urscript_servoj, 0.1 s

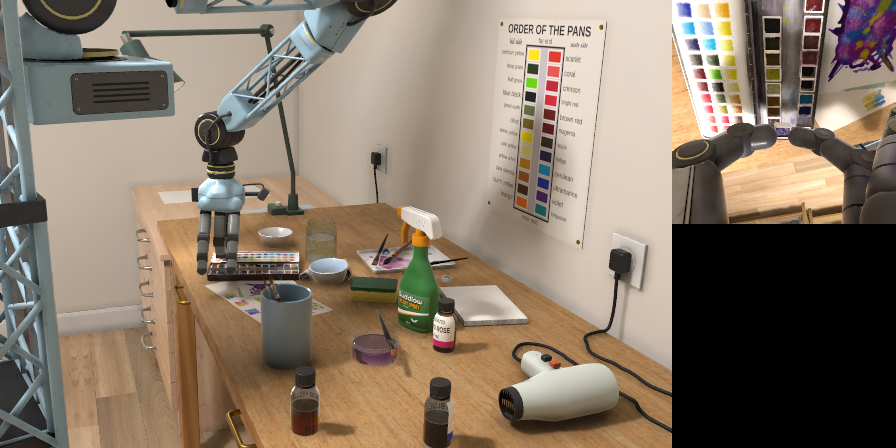R joints 11 82 45 126 67 -50 63, 414 249 50, 0 0 -100, -53 -85 0, 11, tips 0 -20 158, 30 119 162, 0 15 160, -30 114 165. Torso joints 699. Base. Camera -242 -1180 566, 53 80 -27, 83 -55 1
servoj([0.1955, 1.4377, 0.7912, 2.2053, 1.1637, -0.8751, 1.0954])
rq_move(236)
set_thumb([0.000, -0.020, 0.158])
set_index([0.030, 0.119, 0.162])
set_middle([0.000, 0.015, 0.160])
set_ring([-0.030, 0.114, 0.165])
set_torso([0.699])
set_base([0.000, 0.000, 0.0000])

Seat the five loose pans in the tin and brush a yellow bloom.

servoj([0.2130, 1.4368, 0.7735, 2.2737, 1.0921, -0.8887, 1.1295])
rq_move(255)
set_thumb([0.000, -0.019, 0.157])
set_index([0.030, 0.120, 0.162])
set_middle([0.000, 0.013, 0.159])
set_ring([-0.030, 0.115, 0.165])
